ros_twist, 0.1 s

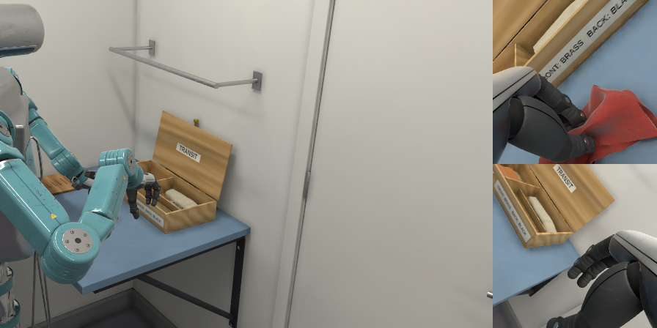R 403 -86 1037, 12 13 -98, 66 73 18, 52, tips 15 13 124, 21 80 125, 4 80 125. L 322 331 828, 2 1 -100, -94 -35 -2, 3, tips 15 -33 125, 23 -51 126, 5 -52 126. Base. Camera 191 -1362 1675, 34 87 -36, 94 -33 9

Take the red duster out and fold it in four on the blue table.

right_twist: {linear: {x: 0.000, y: 0.000, z: 0.000}, angular: {x: 0.00, y: 0.00, z: 0.00}}
right_gripper: {position: 0.052}
right_thumb: {thumb_x: 0.000, thumb_y: 0.000, thumb_z: 0.000}
right_index: {index_x: 0.000, index_y: 0.000, index_z: 0.000}
right_middle: {middle_x: 0.000, middle_y: 0.000, middle_z: 0.000}
left_twist: {linear: {x: 0.000, y: -0.003, z: -0.006}, angular: {x: 0.00, y: 0.00, z: 0.00}}
left_gripper: {position: 0.000}
left_thumb: {thumb_x: 0.002, thumb_y: 0.024, thumb_z: 0.007}
left_index: {index_x: -0.002, index_y: -0.020, index_z: 0.016}
left_middle: {middle_x: -0.001, middle_y: -0.020, middle_z: 0.006}
cmd_vel: {linear: {x: 0.000, y: 0.000}, angular: {z: 0.00}}
